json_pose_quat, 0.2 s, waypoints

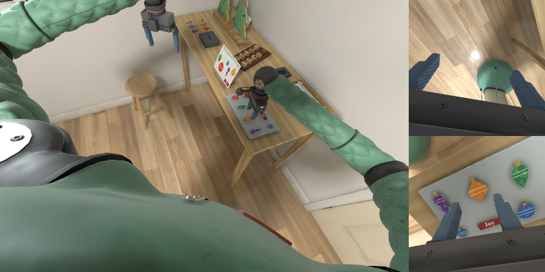R 673 6 74, 0 1 -100, 86 51 1, 51. L 676 433 308, 0 0 -100, 0 -100 0, 110. Base. Head 22 60. Camera 125 30 721, 46 19 -87, 38 -93 0
{"right": {"position": [0.673, 0.006, 0.074], "rotation": [0.002, -0.493, -0.870, -0.004], "gripper": 0.051}, "left": {"position": [0.676, 0.433, 0.308], "rotation": [0.001, 1.000, 0.000, -0.001], "gripper": 0.110}, "base": [0.000, 0.000, 0.000], "head": [0.386, 1.046]}

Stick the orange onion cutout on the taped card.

{"right": {"position": [0.666, 0.008, 0.063], "rotation": [-0.001, -0.423, -0.906, -0.001]}, "left": {"position": [0.676, 0.432, 0.308]}, "head": [0.384, 1.045]}
